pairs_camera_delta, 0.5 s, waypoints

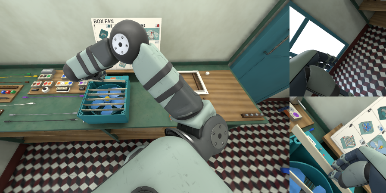R -258 -102 604, -1 49 87, -4 -87 49, 0, tips 13 36 103, 20 45 105, 5 44 105, -8 36 47. L -525 548 206, 0 54 84, 100 3 -2, 81, tips 13 10 103, 18 -89 104, 3 -89 105, -11 -90 102. Base. Head -37 57. Camera 639, 0 -54 -84

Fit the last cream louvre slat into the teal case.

R: position x=+3 y=-1 z=+15 rotation rx=+3.0 ry=-0.2 rz=+0.2 grip=+1 thumb thumb_x=+6 thumb_y=+41 thumb_z=-33 index index_x=-6 index_y=-26 index_z=-17 middle middle_x=-3 middle_y=-25 middle_z=-19 ring ring_x=+0 ring_y=+0 ring_z=+0 | L: position x=+2 y=-1 z=-1 rotation rx=+0.0 ry=-0.1 rz=+0.1 | base forward=+0 left=+0 turn_left=+0.0
